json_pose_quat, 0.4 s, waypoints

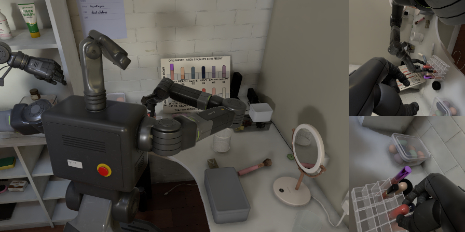R 442 -13 106, 2 3 -100, 53 85 4, 9, tips 16 29 125, 15 62 126, 6 44 68, -10 41 60, -22 41 54. L 240 283 351, 59 -11 -80, 4 99 -10, 20, tips 15 -22 125, 16 -71 126, 6 -43 74, -10 -40 66, -21 -39 59. Base. Camera -565 -414 862, 79 21 -58, 26 -97 -1
{"right": {"position": [0.442, -0.013, 0.106], "rotation": [0.007, 0.277, 0.961, 0.019], "gripper": 0.009, "thumb": [0.016, 0.029, 0.125], "index": [0.015, 0.062, 0.126], "middle": [0.006, 0.044, 0.068], "ring": [-0.010, 0.041, 0.060], "little": [-0.022, 0.041, 0.054]}, "left": {"position": [0.240, 0.283, 0.351], "rotation": [0.311, 0.002, 0.949, -0.055], "gripper": 0.020, "thumb": [0.015, -0.022, 0.125], "index": [0.016, -0.071, 0.126], "middle": [0.006, -0.043, 0.074], "ring": [-0.010, -0.040, 0.066], "little": [-0.021, -0.039, 0.059]}, "base": [0.000, 0.000, 0.000]}

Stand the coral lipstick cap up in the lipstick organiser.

{"right": {"gripper": 0.017, "thumb": [0.015, 0.025, 0.125], "index": [0.015, 0.069, 0.126], "middle": [0.006, 0.044, 0.069], "ring": [-0.010, 0.041, 0.061], "little": [-0.022, 0.040, 0.056]}, "left": {"rotation": [0.312, 0.002, 0.949, -0.055], "index": [0.015, -0.071, 0.126]}}
